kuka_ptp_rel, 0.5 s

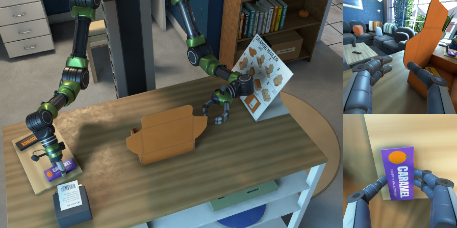R joints 31 37 70 29 -78 135, 663 -504 27, 0 0 -100, -96 -27 0, 51, tips 0 -33 145, 12 34 146, -12 34 146. L joints 13 28 75 85 -100 17, 725 142 154, 70 -69 -16, -70 -71 0, 31, tips 0 24 145, 12 -24 146, -12 -24 147. Torso joints 527. Base. Camera 1705 -360 1241, -68 22 -70, 33 94 -2

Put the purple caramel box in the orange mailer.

R: PTP_REL {A1 -6.34, A2 -2.68, A3 12.92, A4 -1.35, A5 -8.35, A6 6.15}
R: GRIP(36.0)
L: GRIP(30.8)
